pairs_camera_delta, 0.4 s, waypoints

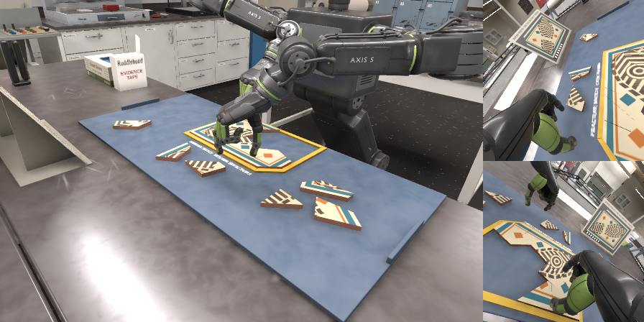R 39 -147 917, -8 89 44, -80 20 -56, 37, tips 15 10 125, 15 82 125, 7 43 74, -10 40 66, -22 39 60. L -11 -24 685, -3 88 46, 100 7 -6, 36, tips 15 -11 124, 15 -82 126, 6 -43 74, -10 -40 66, -22 -39 60. Base. Camera 399, 2 -87 -49

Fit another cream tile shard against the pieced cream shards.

R: position x=-143 y=-14 z=-5 rotation rx=+1.9 ry=-18.8 rz=-11.5 grip=-2 thumb thumb_x=+0 thumb_y=+1 thumb_z=-1 index index_x=+1 index_y=-1 index_z=+0 middle middle_x=+0 middle_y=+1 middle_z=+0 ring ring_x=+0 ring_y=+0 ring_z=+1 little little_x=+1 little_y=+0 little_z=+0 | L: position x=-117 y=-38 z=+76 rotation rx=-8.8 ry=+16.2 rz=+13.3 grip=-3 thumb thumb_x=-1 thumb_y=-2 thumb_z=+0 index index_x=+1 index_y=+0 index_z=+0 middle middle_x=+0 middle_y=+0 middle_z=+0 ring ring_x=+0 ring_y=+0 ring_z=+0 little little_x=+1 little_y=+0 little_z=-1 | base forward=+0 left=+0 turn_left=+0.0
